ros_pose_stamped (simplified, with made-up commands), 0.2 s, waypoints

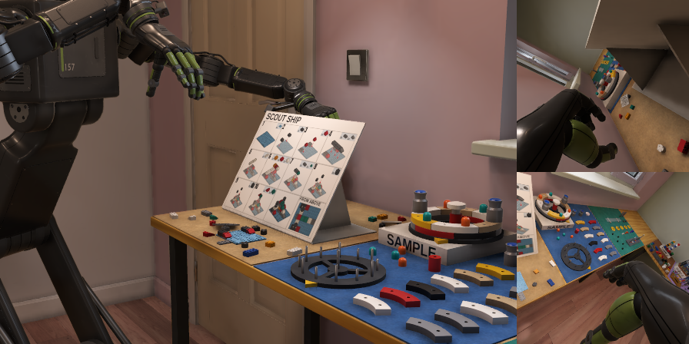R 492 -164 347, 0 0 -100, 100 0 0, 96, tips 15 -12 123, 21 106 124, 4 106 125, -13 107 122, -28 104 102. L 578 445 172, 48 -2 -88, -60 72 -34, 24, tips 15 -20 124, 15 -74 125, 6 -43 74, -10 -40 66, -22 -39 59. Base. Camera 1265 -1253 416, -47 87 -17, 88 47 -1
right_pose: {position: {x: 0.4922, y: -0.1637, z: 0.3473}, orientation: {x: -0.707, y: -0.707, z: 0.001, w: 0.001}}
right_gripper: {position: 0.0960}
right_thumb: {thumb_x: 0.0149, thumb_y: -0.0120, thumb_z: 0.1231}
right_index: {index_x: 0.0211, index_y: 0.1056, index_z: 0.1242}
right_middle: {middle_x: 0.0039, middle_y: 0.1063, middle_z: 0.1253}
right_ring: {ring_x: -0.0125, ring_y: 0.1067, ring_z: 0.1216}
right_little: {little_x: -0.0281, little_y: 0.1043, little_z: 0.1022}
left_pose: {position: {x: 0.5780, y: 0.4449, z: 0.1716}, orientation: {x: -0.361, y: 0.900, z: -0.101, w: 0.225}}
left_gripper: {position: 0.0237}
left_thumb: {thumb_x: 0.0149, thumb_y: -0.0199, thumb_z: 0.1244}
left_index: {index_x: 0.0152, index_y: -0.0737, index_z: 0.1253}
left_middle: {middle_x: 0.0063, middle_y: -0.0434, middle_z: 0.0745}
left_ring: {ring_x: -0.0099, ring_y: -0.0402, ring_z: 0.0657}
left_little: {little_x: -0.0215, little_y: -0.0392, little_z: 0.0594}
base: {forward: 0.0000, left: 0.0000, turn_left: 0.000}

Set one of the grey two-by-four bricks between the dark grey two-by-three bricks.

right_pose: {position: {x: 0.4922, y: -0.1647, z: 0.3471}, orientation: {x: -0.707, y: -0.707, z: 0.000, w: 0.001}}
left_pose: {position: {x: 0.5758, y: 0.4738, z: 0.0875}, orientation: {x: -0.447, y: 0.879, z: 0.004, w: 0.166}}
left_gripper: {position: 0.0238}
left_thumb: {thumb_x: 0.0150, thumb_y: -0.0197, thumb_z: 0.1244}
left_index: {index_x: 0.0151, index_y: -0.0738, index_z: 0.1252}
left_middle: {middle_x: 0.0061, middle_y: -0.0434, middle_z: 0.0738}
left_ring: {ring_x: -0.0099, ring_y: -0.0402, ring_z: 0.0659}
left_little: {little_x: -0.0213, little_y: -0.0392, little_z: 0.0594}
base: {forward: -0.0001, left: 0.0002, turn_left: 0.000}
